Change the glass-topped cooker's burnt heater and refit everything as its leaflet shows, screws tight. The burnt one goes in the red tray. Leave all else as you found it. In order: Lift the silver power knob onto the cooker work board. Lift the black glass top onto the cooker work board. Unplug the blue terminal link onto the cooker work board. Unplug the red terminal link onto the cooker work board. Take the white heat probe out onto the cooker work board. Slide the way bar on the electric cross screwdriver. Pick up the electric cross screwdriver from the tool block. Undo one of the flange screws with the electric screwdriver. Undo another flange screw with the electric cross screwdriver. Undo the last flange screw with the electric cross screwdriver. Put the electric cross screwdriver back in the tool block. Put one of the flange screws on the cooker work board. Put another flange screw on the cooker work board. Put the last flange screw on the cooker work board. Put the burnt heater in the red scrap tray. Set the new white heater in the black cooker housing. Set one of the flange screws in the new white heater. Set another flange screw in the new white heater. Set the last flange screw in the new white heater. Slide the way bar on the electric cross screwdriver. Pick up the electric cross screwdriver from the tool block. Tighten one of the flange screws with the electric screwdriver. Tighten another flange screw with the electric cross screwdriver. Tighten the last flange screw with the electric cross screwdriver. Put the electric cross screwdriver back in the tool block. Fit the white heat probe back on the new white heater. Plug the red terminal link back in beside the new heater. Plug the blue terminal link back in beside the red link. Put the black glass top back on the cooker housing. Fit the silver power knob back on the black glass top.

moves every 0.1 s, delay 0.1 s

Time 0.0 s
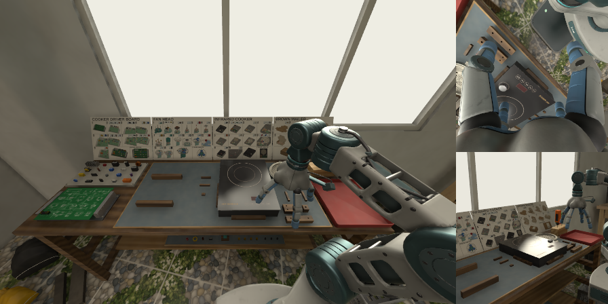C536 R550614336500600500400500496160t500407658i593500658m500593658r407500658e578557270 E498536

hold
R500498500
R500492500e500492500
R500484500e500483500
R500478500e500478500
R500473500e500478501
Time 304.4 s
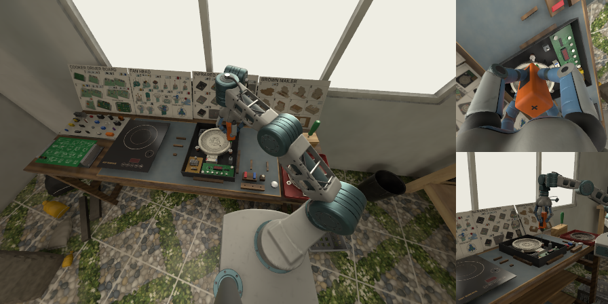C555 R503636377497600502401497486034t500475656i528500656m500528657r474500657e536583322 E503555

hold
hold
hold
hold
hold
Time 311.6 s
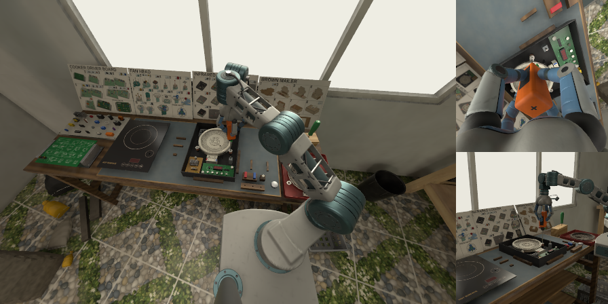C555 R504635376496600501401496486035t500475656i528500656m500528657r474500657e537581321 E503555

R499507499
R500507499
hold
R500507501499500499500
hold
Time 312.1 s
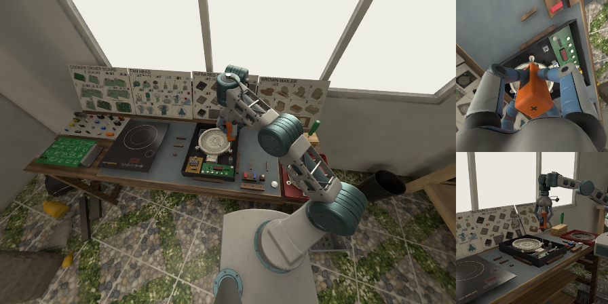C555 R504636376496600501401496486034t500475656i528500656m500528657r474500657e536583322 E503555

hold
hold
hold
hold
hold
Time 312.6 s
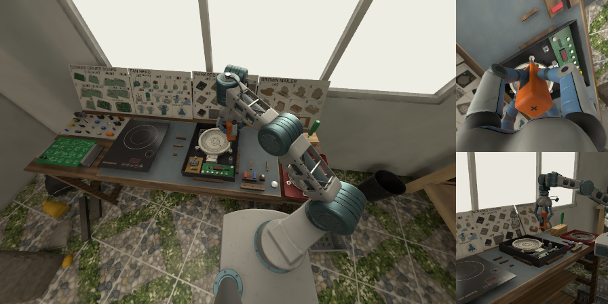C555 R504636377496600501401496485034t500475656i528500656m500528657r474500657e536583322 E503555

R501506500
hold
hold
hold
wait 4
R501504500499501500500
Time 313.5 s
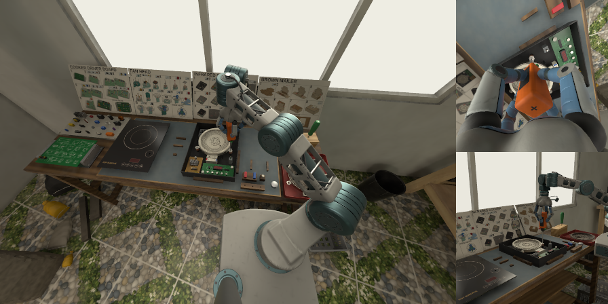C555 R504636377496600501401497483034t500475656i528500656m500528657r474500657e536583322 E503555

R501503500499499499500
R500501500500497499500
R500498500500497500500
R501495500
R501493500
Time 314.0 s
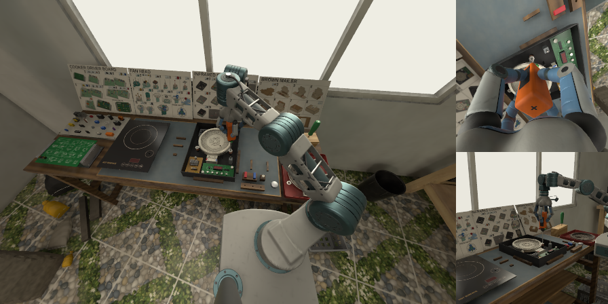C555 R504636376497600500402497479035t500475656i528500656m500528657r474500657e537582321 E503555

hold
hold
hold
R500498500
hold
hold
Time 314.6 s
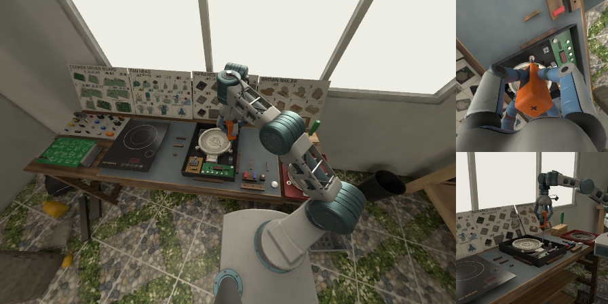C555 R504634376497600500402497479035t500475656i528500656m500528657r474500657e537580321 E503555

R500488500
R502478500500502500500
R509477502500512500500
R516483504500522500500
R522490505500531500500
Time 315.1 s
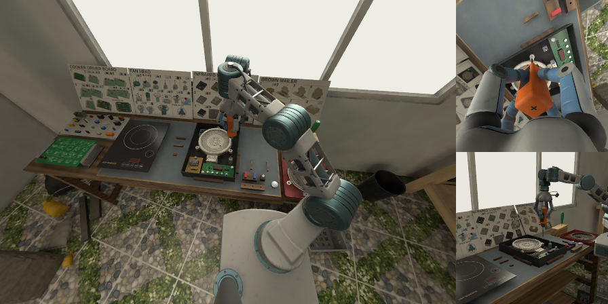C555 R506627377497600501400497491035t500475656i528500656m500528657r474500657e539572321 E503555

R525496505500535500500
R526498506500537500500e512498500
R527498507500538500500e514498499
R527498506499538499500e514497499
R526498506499537500500e513496500
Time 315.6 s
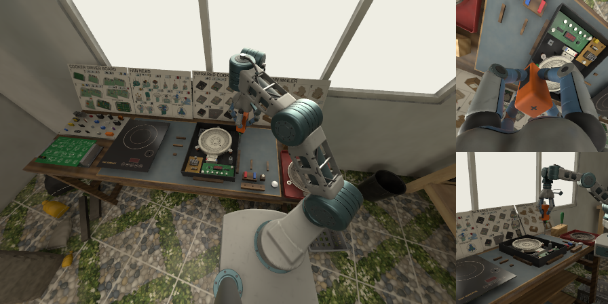C555 R518624380497600503412496548035t500475656i528500656m500528657r474500657e544571321 E503555

R526498506500537500500e511498502
R526498506500537500500e511498502
R526498506500537500500e513497499
R527497505500537500500e513496500
R529497503500537500500e512497502
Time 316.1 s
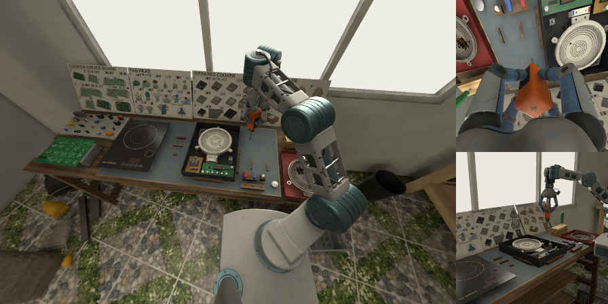C555 R532624383500600503462497593035t500475656i528500656m500528657r474500657e551569321 E503555

R529498503500537499500e513497500
R530498502500538499500e513496497
R532498500501538500500e515497497
R533498498501537500500e514497497
R534498497500537499500e515496496
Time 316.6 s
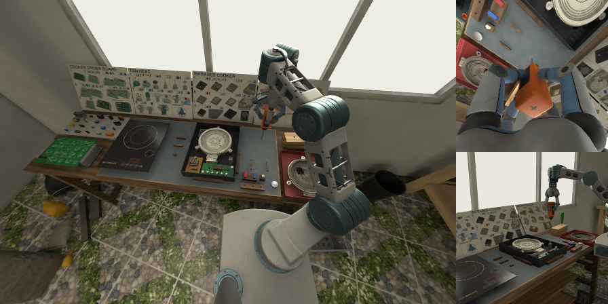C555 R548624385502600503531497595034t500475656i528500656m500528657r474500657e558568321 E503555

R535498496500537499500e516496495
R536499495500537500500e518497494
R536499494500538500500e517497495
R537499495500538499500e515498498
R540498500500537499500e515497504
